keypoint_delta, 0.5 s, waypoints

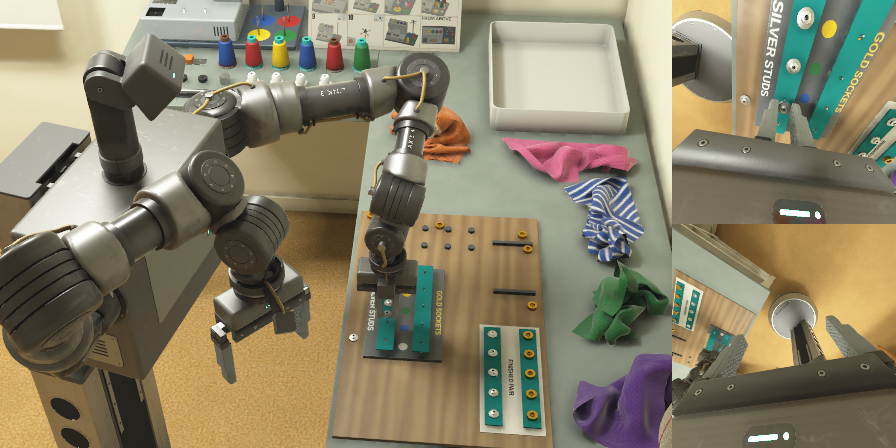R -122 996 878, 0 100 0, -77 0 -64, 110. L 59 1386 1315, 0 100 0, 99 0 -10, 17. Base. Camera 1452, -2 66 75, 100 3 0

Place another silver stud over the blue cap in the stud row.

R500500500 L501519502495501501504501500 B500500500
